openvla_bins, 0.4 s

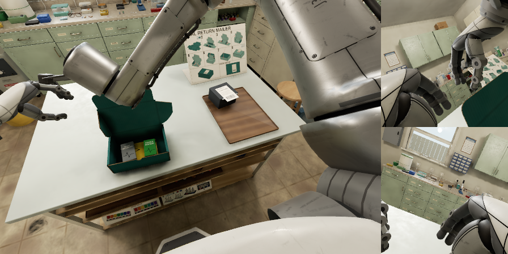R -296 -135 522, -34 37 86, -19 -93 32, 30, tips 15 28 134, 26 73 135, 7 74 135, -11 44 71. L -381 -63 491, 32 13 94, -12 99 -10, 42, tips 14 -22 135, 25 -80 136, 7 -80 135, -12 -80 131. Base. Head -19 51. Camera 1451, 0 -63 -78

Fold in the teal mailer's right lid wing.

155 125 131 128 128 128 73 128 128 128 128 128 128 128 128 128 128 128 128 150 113 129 117 115 108 103 128 128 128 128 128 128 128 128 128 128 128 128 128 128 128 128 128
